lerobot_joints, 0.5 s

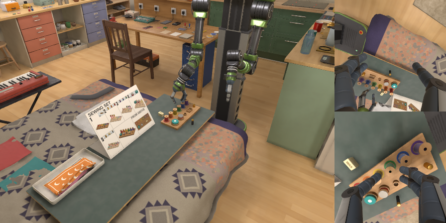R joints -19 5 95 -31 -74 -128, 533 -122 101, 0 0 -100, -85 52 0, 39, tips 0 -29 146, 12 28 146, -12 28 147. L joints -2 5 122 -14 -89 -162, 517 230 257, 1 0 -100, 94 34 1, 100, tips 0 59 146, 12 -58 146, -12 -58 146. Torso joints 615. Base. Camera 1828 671 1042, -68 -47 -56, -56 83 -1
{"right_j1.pos": -19.1, "right_j2.pos": 5.0, "right_j3.pos": 94.7, "right_j4.pos": -30.9, "right_j5.pos": -74.1, "right_j6.pos": -127.7, "right_grip.pos": 31, "right_thumb_x.pos": 0.0, "right_thumb_y.pos": -28.7, "right_thumb_z.pos": 145.7, "right_index_x.pos": 11.5, "right_index_y.pos": 28.1, "right_index_z.pos": 146.5, "right_middle_x.pos": -11.5, "right_middle_y.pos": 27.6, "right_middle_z.pos": 146.7, "left_j1.pos": -2.2, "left_j2.pos": 5.0, "left_j3.pos": 122.0, "left_j4.pos": -13.9, "left_j5.pos": -88.6, "left_j6.pos": -162.3, "left_grip.pos": 79, "left_thumb_x.pos": 0.0, "left_thumb_y.pos": 58.8, "left_thumb_z.pos": 145.7, "left_index_x.pos": 11.5, "left_index_y.pos": -58.0, "left_index_z.pos": 146.4, "left_middle_x.pos": -11.5, "left_middle_y.pos": -58.1, "left_middle_z.pos": 146.4, "t1.pos": 615.2, "forward.pos": 0.0, "left.pos": 0.0, "turn_left.pos": 0.0}

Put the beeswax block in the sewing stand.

{"right_j1.pos": -9.0, "right_j2.pos": 11.0, "right_j3.pos": 86.5, "right_j4.pos": -18.7, "right_j5.pos": -61.9, "right_j6.pos": -150.5, "right_grip.pos": 31, "right_thumb_x.pos": 0.0, "right_thumb_y.pos": -28.8, "right_thumb_z.pos": 145.7, "right_index_x.pos": 11.5, "right_index_y.pos": 28.5, "right_index_z.pos": 146.4, "right_middle_x.pos": -11.5, "right_middle_y.pos": 27.7, "right_middle_z.pos": 146.6, "left_j1.pos": -2.2, "left_j2.pos": 5.0, "left_j3.pos": 122.0, "left_j4.pos": -13.9, "left_j5.pos": -88.6, "left_j6.pos": -162.3, "left_grip.pos": 79, "left_thumb_x.pos": 0.0, "left_thumb_y.pos": 59.1, "left_thumb_z.pos": 145.7, "left_index_x.pos": 11.5, "left_index_y.pos": -58.3, "left_index_z.pos": 147.1, "left_middle_x.pos": -11.5, "left_middle_y.pos": -58.3, "left_middle_z.pos": 147.1, "t1.pos": 615.2, "forward.pos": 0.0, "left.pos": 0.0, "turn_left.pos": 0.0}
